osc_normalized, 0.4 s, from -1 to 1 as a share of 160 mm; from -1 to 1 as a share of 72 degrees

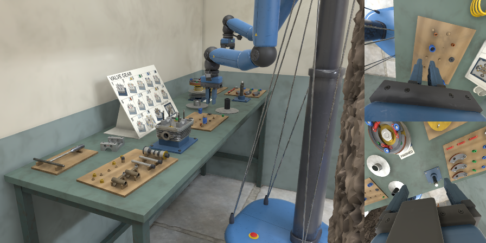R 562 -393 265, 0 0 -100, 0 -100 0, 94. L 364 113 116, 0 1 -100, 98 20 0, 19. Base. Camera -434 1403 484, 57 -76 -30, -80 -60 0

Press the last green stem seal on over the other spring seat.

[0.000, 0.000, 0.000, 0.000, 0.000, 0.000, -1.00, 0.008, -0.600, -0.228, 0.000, 0.000, 0.000, 0.61, 0.000, 0.000, 0.000]
